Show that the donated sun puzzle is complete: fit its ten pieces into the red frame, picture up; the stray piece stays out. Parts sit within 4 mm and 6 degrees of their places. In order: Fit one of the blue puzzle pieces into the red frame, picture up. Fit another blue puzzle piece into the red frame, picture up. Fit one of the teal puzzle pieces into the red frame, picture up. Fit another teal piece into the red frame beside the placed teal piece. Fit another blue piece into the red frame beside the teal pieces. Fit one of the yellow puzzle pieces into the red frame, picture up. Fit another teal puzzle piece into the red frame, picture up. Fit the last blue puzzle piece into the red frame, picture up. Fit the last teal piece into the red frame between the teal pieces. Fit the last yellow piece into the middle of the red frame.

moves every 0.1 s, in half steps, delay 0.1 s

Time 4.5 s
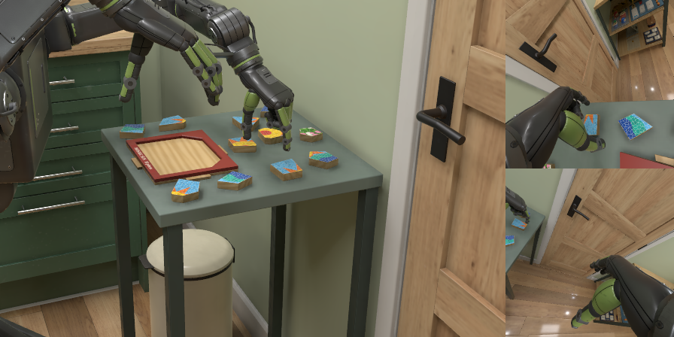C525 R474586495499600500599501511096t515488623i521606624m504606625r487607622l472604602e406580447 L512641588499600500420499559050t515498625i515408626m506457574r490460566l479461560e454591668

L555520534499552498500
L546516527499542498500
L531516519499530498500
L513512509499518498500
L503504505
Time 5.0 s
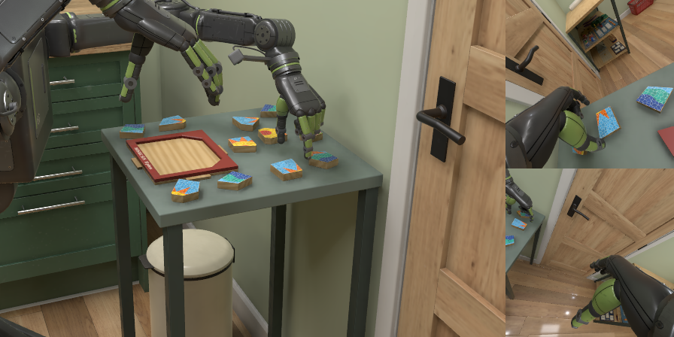C525 R474586495499600499599501511096t515488623i521606624m504606625r487607622l472604602e406580447 L525647595499600500447500585051t515498625i515408625m506457574r490460566l479461560e456602665

hold
hold
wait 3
L497496503
hold
L496496502
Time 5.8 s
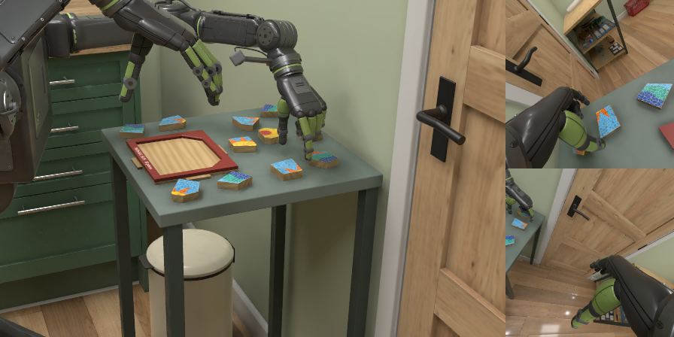C525 R474586495499600500599501511096t515488623i521606624m504606625r487607622l472604602e406580447 L525647595499600500448500585051t515498625i515408625m506457574r490460566l479461560e456603665

hold
hold
L482520495499500498500e492504512
L468540488497500497500e491512519
L474542492
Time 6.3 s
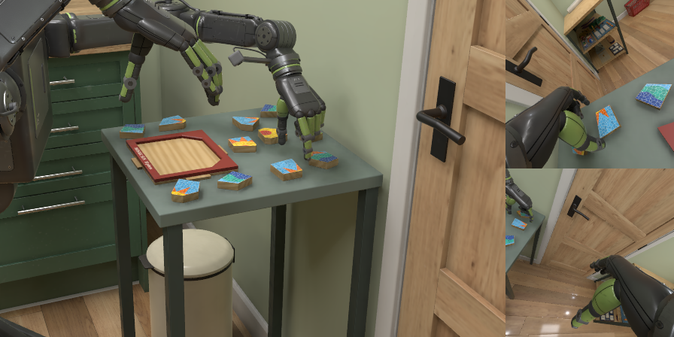C525 R474586495499600500599501511096t515488623i521606624m504606625r487607622l472604602e406580447 L524649594500600500448500585051t515498625i515408625m506457574r490460566l479461560e456603666

L490532498
L498524501
L498520501
L499510503
hold
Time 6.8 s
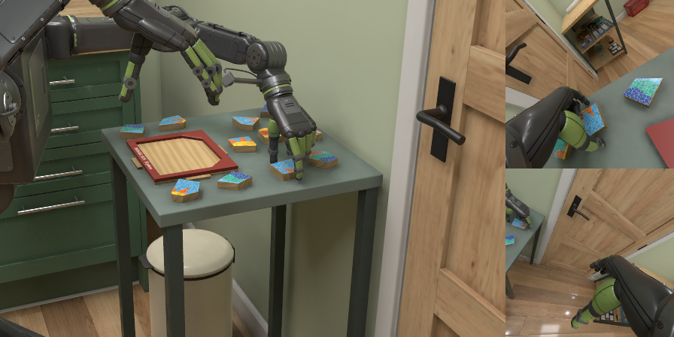C525 R474586495499600499599501511096t515488623i521606624m504606625r487607622l472604602e406580447 L520658593500600499448501585051t515498625i515408625m506457574r490460566l479461560e455608668

hold
hold
L498502501t499500499
L498506501
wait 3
L497496503t500492500i500506500
L497488503
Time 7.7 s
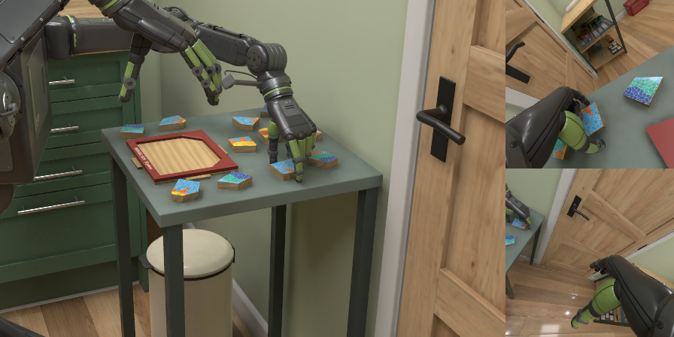C525 R474586495499600500599501511096t515488623i521606624m504606625r487607622l472604602e406580447 L520658593500600499448501585051t515499624i515408625m506457574r490460566l479461560e455608667

L498486501t500492500i500506500
L498490501t500494500i500506500
Lt500494500i500506500
Li500505500
Lt500496500i500505500
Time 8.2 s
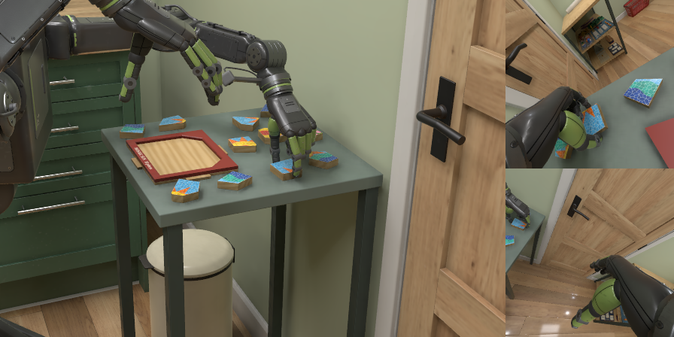C525 R474586495499600499599501511096t515488623i521606624m504606625r487607622l472604602e406580447 L520657593500600499448501585034t515487624i515419625m506457574r490460566l479461560e455607668

Lt500499500i500502500
Lt500496500i500505500m500500497r500500497l500500498
Li500504500
Lt500494500i500505500m500500497r500500497l500500497
L498494501t501494500m500500497r500500497
L498482501m500500497l500500498
L495466503i501506500m500500497r500499498l500499498
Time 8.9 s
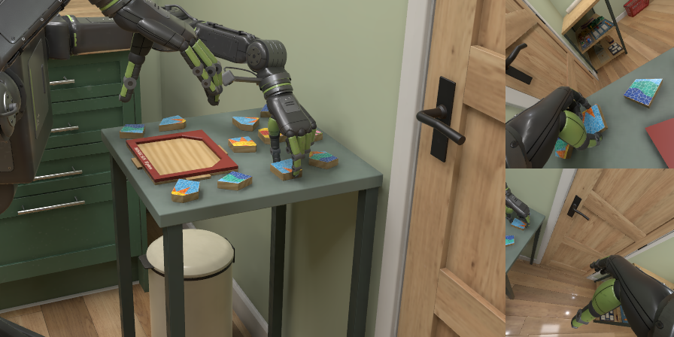C525 R474586495499600500599501511096t515488623i521606624m504606625r487607622l472604602e406580447 L520657593500600499448501585033t515486624i515420625m506457570r490460562l479461557e455607668

L481456511
L464456521500502500500
L436464534500506500500e464480556
L414476546500508500500e449480572
L401488552502508499500
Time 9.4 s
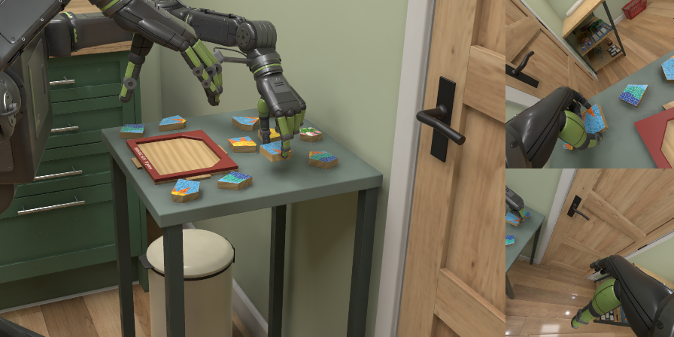C525 R474586495499600500599501511096t515488623i521606624m504606625r487607622l472604602e406580447 L513647597501600498450502586033t515486624i516420626m506457568r491459561l479460555e451602675

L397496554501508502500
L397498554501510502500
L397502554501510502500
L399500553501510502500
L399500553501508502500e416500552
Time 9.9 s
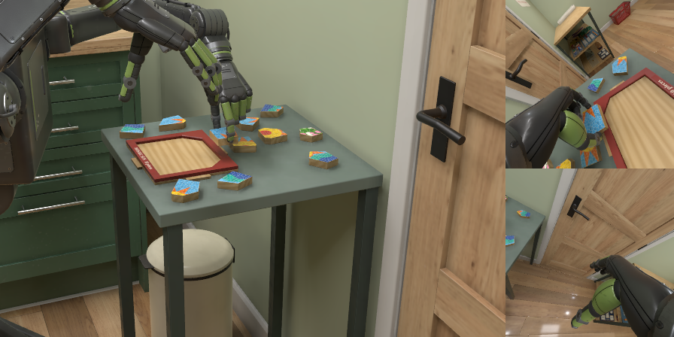C525 R474586495499600500599501511096t515488623i521606624m504606625r487607622l472604602e406580447 L486646611501600499457501590033t515487624i516420626m506457568r491459561l479460555e432602695

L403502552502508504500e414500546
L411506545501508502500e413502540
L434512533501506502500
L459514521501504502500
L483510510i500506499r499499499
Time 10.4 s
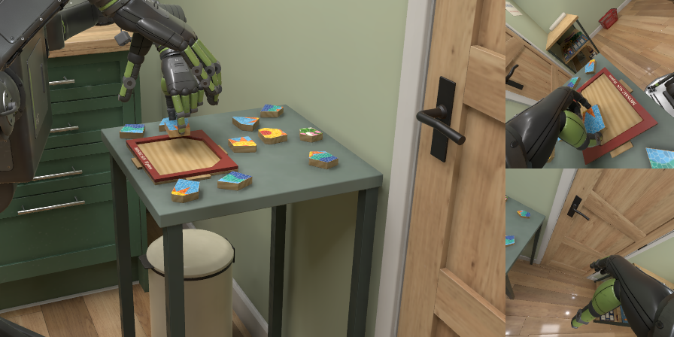C525 R474586495499600500599501511096t515488623i521606624m504606625r487607622l472604602e406580447 L463647624501600500463500593032t515486624i516420626m506457568r491459561l479460555e410603707

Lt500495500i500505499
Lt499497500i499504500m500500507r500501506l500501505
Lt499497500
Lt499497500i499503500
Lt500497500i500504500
